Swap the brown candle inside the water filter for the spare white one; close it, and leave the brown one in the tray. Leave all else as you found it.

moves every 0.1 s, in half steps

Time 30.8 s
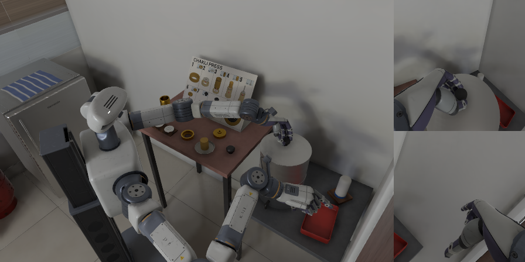C540 R574708390549587494582451469072t515488623i515605624m507544575r490540567l479539560e485701333 L575715479535584458423500437025t515474624i521433626m503434625r488438622l472438610e467697520

Rt500512501 L500470500e498464500
Rt500513501i500487500 L492446502t502479493i500513496m501508497e494444508
Ri500492499 L481430507t502476493i500515496m501509497e488434517
Ri500496500 L453438518t502474491i499516495m501510497e478452553
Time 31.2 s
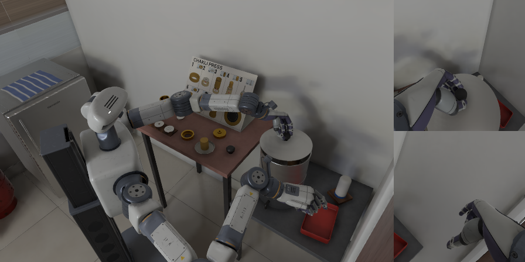C540 R574708390549587494582451469047t515504626i515586625m507544575r490540567l479539560e485701333 L574706479535584458423500437025t515474624i522433626m504433626r487438622l472438610e466687522

Rt500503498i500497500 L425458531t503472490m501510496
Rt500507499 L404474543i499516495
Rt500507500i501488499m500500499r500501499l500500499 L392482546r500501500
Rt500503500i500499500m499500500l500500499 L384486546
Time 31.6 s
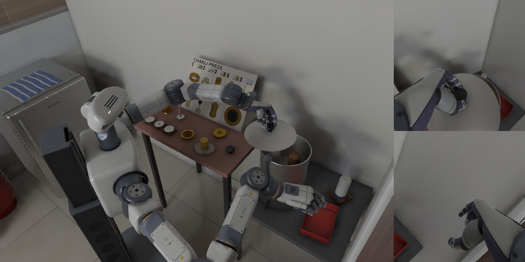C540 R574708390549587494582451469038t515509624i515581625m507544574r490540566l479539560e485701333 L555699487535584458423501436025t514473624i521433626m504433626r487438622l472438610e457684542

Rt500511499i500491499m500500499 L383488544e437498592
Rt500501500i500506501m500500501l500500501 L384488546e431494586
Ri500505500 L386486545
Rt500495500 L386486545
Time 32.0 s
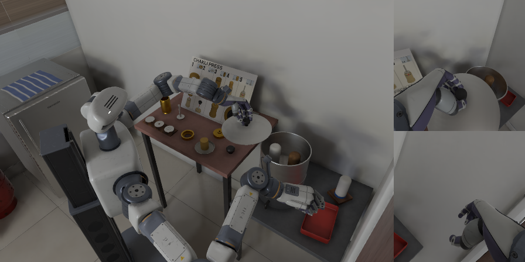C540 R574708390549587494582451469032t515514624i515579626m506544574r490541566l479539560e485701333 L534697495535584458423501436025t514473624i522433626m504433626r487439622l472438610e443684560

L391488542
Rm500500499 L402490537
L416492534
L435492527
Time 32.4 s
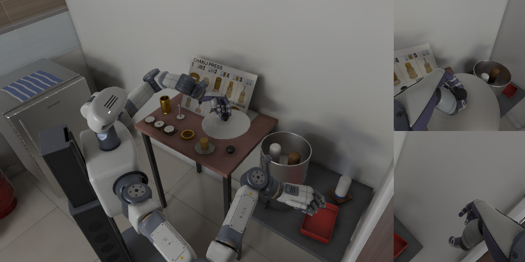C540 R574708390549587494582451469038t515511624i515583625m506544574r490541566l479539560e485701333 L510695504535584458423501437025t514473624i522433626m504433626r487439622l472438610e429685572

L455494518t504473491i499517495m501511496
L476496510e478492510
Le489494505
hold
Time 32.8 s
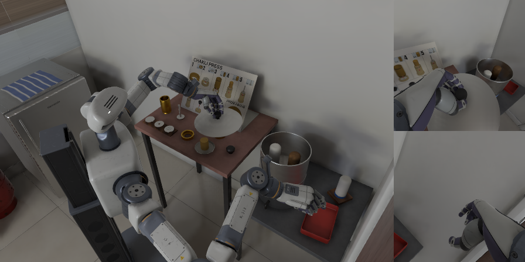C540 R574708390549587494582451469038t515511624i515583625m506544574r490541566l479539560e485701333 L504695507535584458423500437025t515474624i522433626m504433626r487439622l472438610e423685575

hold
B499500501
B499500508
B500499520
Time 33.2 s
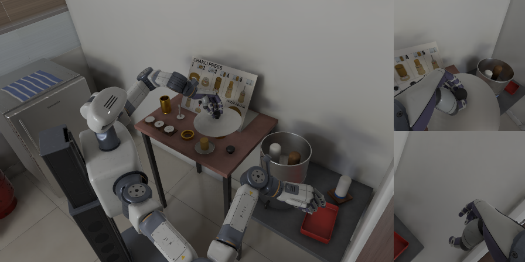C540 R574708391549587494582451470038t515511624i515583625m506544574r490541566l479539560e486701333 L504695507535584458423500436025t515474624i522433626m504433626r487439622l472438610e422685575

B500500535
B500501548
B500500559
Lt505473491i498517494 B500499567
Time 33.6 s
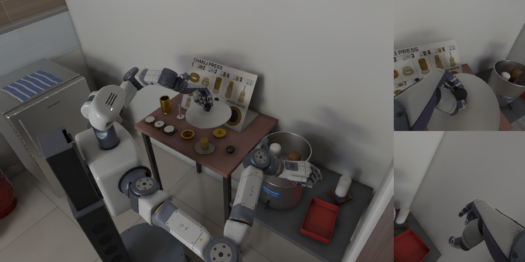C540 R580708421550587502586451483038t515511624i515583625m506544574r490541566l479539560e500701347 L492695525541584464434500425025t515474624i522433626m504433626r487439622l472438610e404685578

B500500571
B500500574
L498498502 B500500571
B500500566
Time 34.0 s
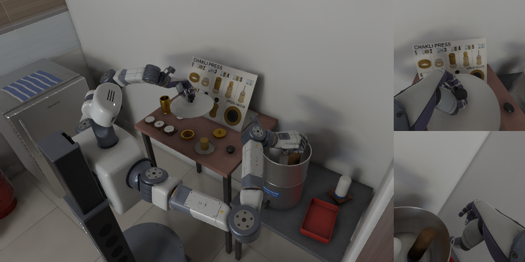C540 R580708463548587513587451502038t515511624i515583625m506544574r490541566l479539560e518701373 L471695544548584474452500412025t516474624i521433625m504434626r487440622l472438610e374685577

B500500559
B500500549
B500500537
B500500523
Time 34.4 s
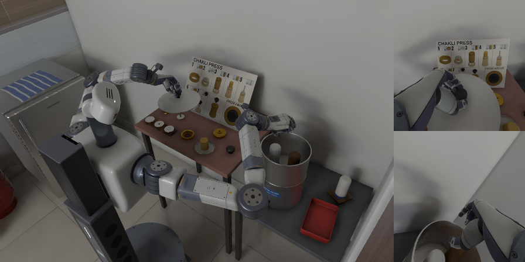C540 R575708488546587519586451514038t515511624i515583625m506544574r490541566l479539560e527701393 L457695554551584481464500407025t516474624i520433625m504434626r487440622l472438610e354685573

hold
hold
hold
hold
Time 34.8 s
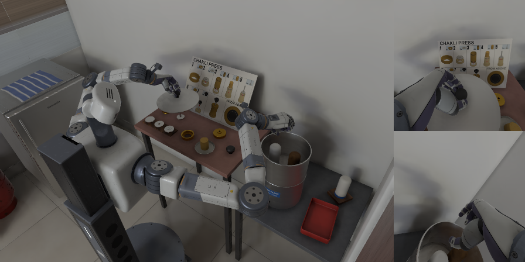C540 R575708489546587520586451514038t515511624i515583625m506544574r490541566l479539560e527701395 L456695554551584481465500406025t516474624i520433625m504434626r487440622l472438610e352685573

hold
R501502496501508504500
R507506490502518509500
R510510486502530513500 Lt502473491r500499500
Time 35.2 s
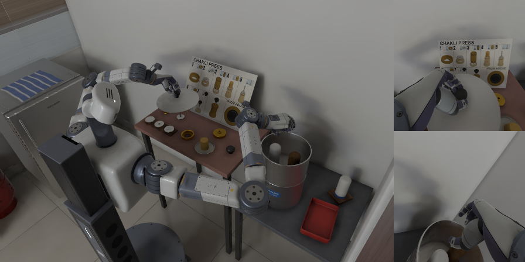C540 R576709487544588517589455507038t515511624i515583625m506544574r490541566l479539560e528701397 L456694554551584481465500406025t516474624i520433625m504434626r487440622l472438610e352685573

R514512481503540518500
R515516475503552524500
R519518470504558528500
R519518472505556526500
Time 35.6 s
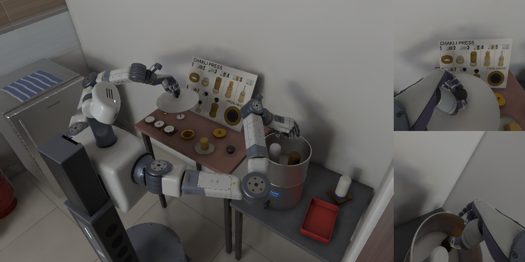C540 R579713482531595506591472471038t515511624i515583625m506544574r490541566l479539560e531702407 L456695555551584481465500406025t515474624i520433625m504434626r487439622l472438610e352685573

R515516477504546522500
R512516479502542521500e506474531 Le500500500
R514514479502542521500e503440518 Le500500500
R515512475502546521500e499422516
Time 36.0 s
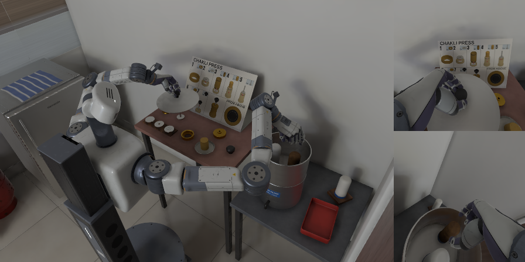C540 R581716477517599500581486442038t515511624i515583625m506544574r490541566l479539560e532697414 L456694554551584481465500406025t515474624i520433625m504434626r487439622l472438610e352685573

R516516473504548522500e496424520
R519518472504548522500e494436521
R515528475505560518500e493442538
R509540484502574513500e493450560
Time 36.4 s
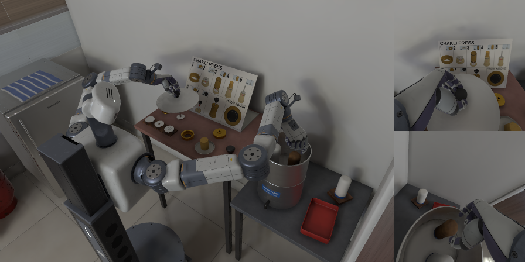C540 R584721472502600500552499414038t515511624i515583625m506544574r490541566l479539560e531683419 L456694554551584481465500406025t515474624i520433625m504434626r487439622l472438610e352685573

R505544491502578507500e494464571
R503544497501576502500e493480573
R501540498500566500500e494494565
R498532499500554500500e496500557
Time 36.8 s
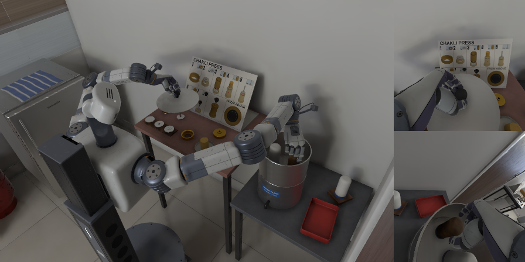C540 R584729471500600500507500400038t515511624i515583625m506544574r490541566l479539560e529678433 L456695555551584481465500406025t515474624i520433625m504434626r487439622l472438610e352685573

R498526499500540500500e496504543
R500518500500528500500e497506532
R500510500500516500500e499506518
hold
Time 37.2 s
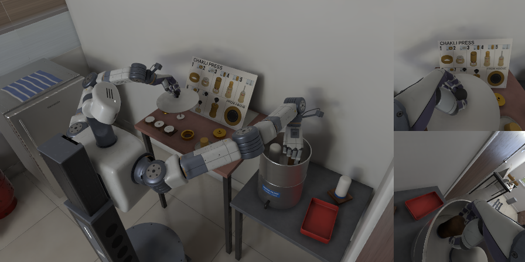C540 R584733471501600500484500401038t515511624i515583625m506544574r490541566l479539560e529679440 L456695555551584481465500406025t515474624i520433625m504434626r487439622l472438610e352685573

hold
hold
R500500500500498500500t500506500i500494500
hold
R502500501500496500500
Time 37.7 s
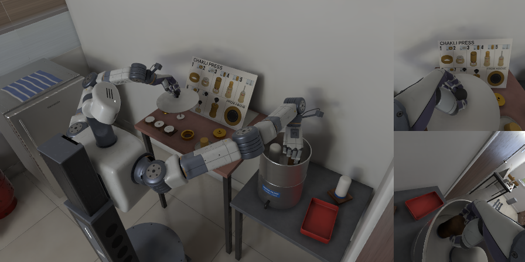C540 R584733471500600500485500401032t515515624i515579625m506544574r490541566l479539560e529679440 L456695555551584481465500406025t515474624i520433625m504434626r487439622l472438610e352685573

Rt500504500i500495500
R500500500500498500500i500500501
R500500500500496500500t500503500i500501500
R500500500500494500500t500504499i501494499l500500499
